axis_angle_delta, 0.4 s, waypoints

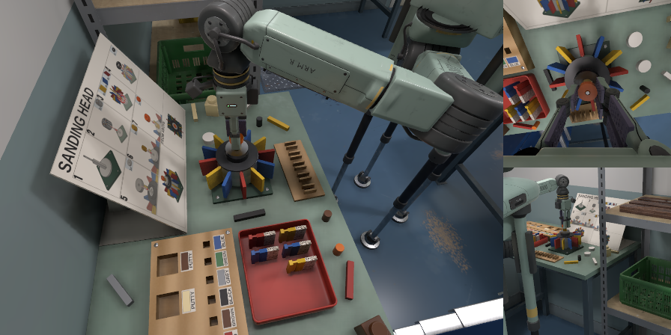R 731 -86 951, 0 0 -100, -56 -83 0, 29. Base. Camera 939 286 1392, -34 -51 -79, -83 56 0

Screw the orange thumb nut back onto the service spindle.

position: 0.1 -0.1 -0.1; rotation: 0.00 0.00 -1.00 55.5; gripper: 2.0
base: 0.0 0.0 0.0
